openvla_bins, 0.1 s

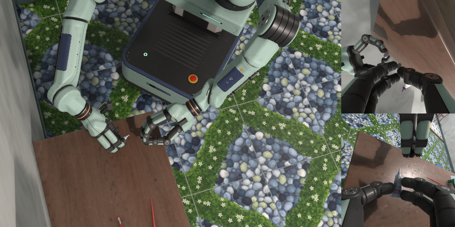R -178 99 1709, 57 56 61, 25 58 -77, 11, tips 0 -19 159, 15 15 160, -15 15 160. L -79 88 1694, -82 57 11, 54 68 50, 0, tips 0 9 175, 15 -10 178, -15 -6 176. Camera 1697, 9 -35 -93

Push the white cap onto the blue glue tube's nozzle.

134 132 127 128 128 128 0 128 128 128 128 128 128 128 128 128 126 125 126 122 115 131 0 128 128 128 128 128 128 128 128 128
